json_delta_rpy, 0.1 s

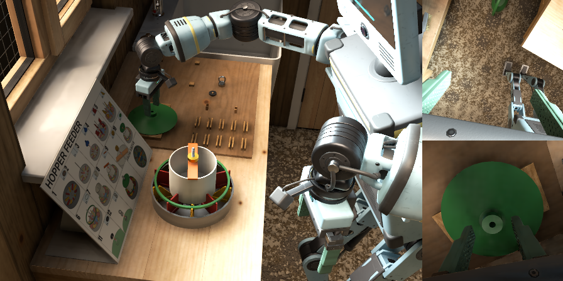R 603 -428 72, 0 1 -100, 50 87 1, 51. L 359 376 398, 0 0 -100, 0 -100 0, 110. Base. Camera 633 862 1082, -13 -73 -67, -99 15 4

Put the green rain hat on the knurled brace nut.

{"right": {"position": {"x": 0.0, "y": 0.0, "z": -4.5}, "grip": 0.10}}
